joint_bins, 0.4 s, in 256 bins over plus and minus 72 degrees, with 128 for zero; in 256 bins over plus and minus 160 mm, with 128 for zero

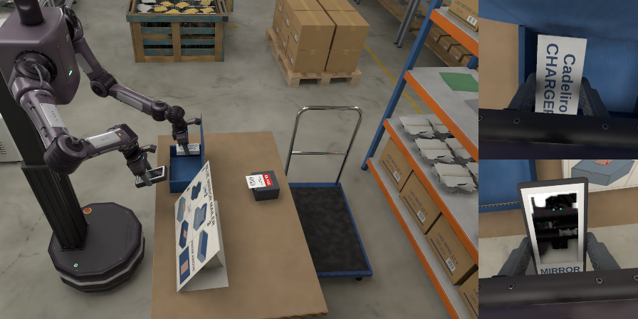R joints 59 61 -100 117 -43 -44 129, 394 -216 168, 34 0 -94, -1 -100 0, 69. L joints 20 -7 -28 62 10 -73 20, 554 20 106, 20 1 -98, 1 -100 -1, 53. Torso joints 945. Base. Camera 565 -1280 1288, 14 71 -69, 99 -13 6

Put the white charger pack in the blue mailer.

128 128 128 128 128 128 128 140 138 126 125 97 114 150 145 107 128 128 128 128
